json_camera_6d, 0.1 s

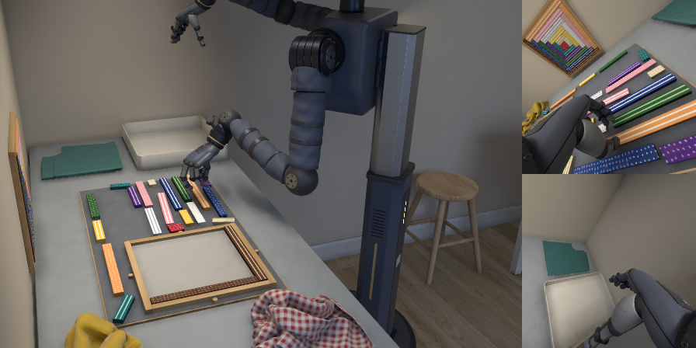R -248 -449 1936, -1 91 40, -88 -20 43, 96, tips 15 -12 123, 21 106 124, 4 106 125, -13 107 122, -28 104 102. L -201 30 1766, -4 92 38, 87 -15 47, 28, tips 15 -25 124, 23 -68 125, 6 -68 125, -10 -40 66, -21 -39 59. Base. Camera 804, 1 -91 -40
{"right": {"position": [-0.248, -0.449, 1.936], "rotation": [-0.474, 0.350, -0.808, -0.881, -0.202, 0.429], "gripper": 0.096, "thumb": [0.015, -0.012, 0.123], "index": [0.021, 0.106, 0.124], "middle": [0.004, 0.106, 0.125], "ring": [-0.013, 0.107, 0.122], "little": [-0.028, 0.104, 0.102]}, "left": {"position": [-0.201, 0.030, 1.766], "rotation": [-0.489, -0.351, 0.799, 0.871, -0.151, 0.467], "gripper": 0.028, "thumb": [0.015, -0.025, 0.124], "index": [0.023, -0.068, 0.125], "middle": [0.006, -0.068, 0.125], "ring": [-0.010, -0.040, 0.066], "little": [-0.021, -0.039, 0.059]}, "base": [0.000, 0.000, 0.000]}

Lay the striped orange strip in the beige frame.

{"right": {"position": [-0.248, -0.449, 1.936], "rotation": [-0.474, 0.350, -0.808, -0.881, -0.201, 0.429], "gripper": 0.096, "thumb": [0.015, -0.012, 0.123], "index": [0.021, 0.106, 0.124], "middle": [0.004, 0.106, 0.125], "ring": [-0.013, 0.107, 0.122], "little": [-0.028, 0.104, 0.102]}, "left": {"position": [-0.206, 0.022, 1.798], "rotation": [-0.383, -0.380, 0.842, 0.923, -0.134, 0.360], "gripper": 0.027, "thumb": [0.015, -0.026, 0.124], "index": [0.023, -0.068, 0.126], "middle": [0.006, -0.068, 0.125], "ring": [-0.011, -0.040, 0.066], "little": [-0.022, -0.039, 0.059]}, "base": [0.000, 0.000, -0.001]}
